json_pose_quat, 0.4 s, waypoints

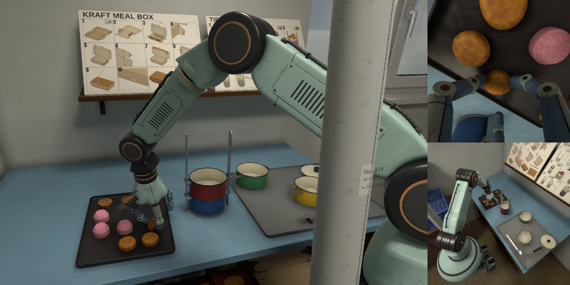R 429 351 29, 10 -14 -99, 98 16 8, 62, tips 0 -30 147, 22 14 147, -53 30 147. Base. Camera -277 431 545, 88 -31 -37, -32 -95 3
{"arm": {"position": [0.429, 0.351, 0.029], "rotation": [0.084, 0.649, 0.756, -0.018], "gripper": 0.062, "thumb": [0.000, -0.030, 0.147], "index": [0.022, 0.014, 0.147], "middle": [-0.053, 0.030, 0.147]}, "base": [0.000, 0.000, 0.000]}

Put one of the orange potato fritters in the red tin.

{"arm": {"position": [0.429, 0.351, 0.038], "gripper": 0.048, "thumb": [0.000, -0.026, 0.145], "index": [0.017, 0.007, 0.145], "middle": [-0.057, 0.033, 0.147]}}
